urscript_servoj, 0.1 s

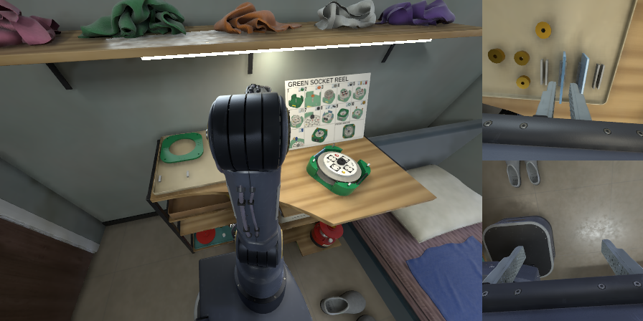R joints -12 -5 -24 109 -23 72 -5, 328 -348 842, 0 0 -100, 0 -100 0, 110. L joints 69 -14 -3 103 -7 72 21, 128 521 862, 0 0 -100, 100 3 0, 18. Torso joints 295. Base. Head 78 47. Camera -13 78 1309, 14 67 -73, 98 -20 0
servoj([-0.2169, -0.0848, -0.4186, 1.9101, -0.3959, 1.2611, -0.0882]) # right
rq_move(0) # right
servoj([1.2027, -0.2488, -0.0500, 1.7968, -0.1250, 1.2641, 0.3619]) # left
rq_move(213) # left
set_torso([0.295])
set_base([0.000, 0.000, 0.0000])
set_head([1.3697, 0.8208])

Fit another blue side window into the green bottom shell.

servoj([1.2030, -0.2447, -0.0526, 1.8059, -0.1248, 1.2504, 0.3606]) # left
set_base([0.000, 0.000, -0.0004])
set_head([1.3685, 0.8206])
